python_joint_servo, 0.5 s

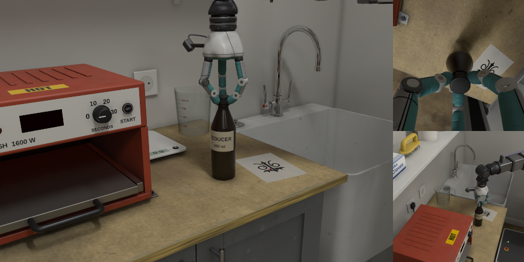R joints -48 71 74 0 -90 142, 442 434 198, 0 0 -100, -8 -100 0, 23, tips 0 -18 146, 18 12 146, -16 9 145. Torso joints 860. Camera -254 979 401, 79 -53 -31, -56 -82 -2
arm.servo_j([-0.835, 0.071, 0.074, 0.002, -1.571, 2.487])
arm.gripper.move(0.023)
arm.move_thumb(0.000, -0.018, 0.146)
arm.move_index(0.018, 0.012, 0.146)
arm.move_middle(-0.016, 0.009, 0.145)
torso.move(0.860)

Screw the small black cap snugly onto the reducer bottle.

arm.servo_j([-0.835, 0.071, 0.074, 0.002, -1.571, 2.274])
arm.gripper.move(0.029)
arm.move_thumb(0.000, -0.023, 0.146)
arm.move_index(0.022, 0.014, 0.146)
arm.move_middle(-0.020, 0.011, 0.146)
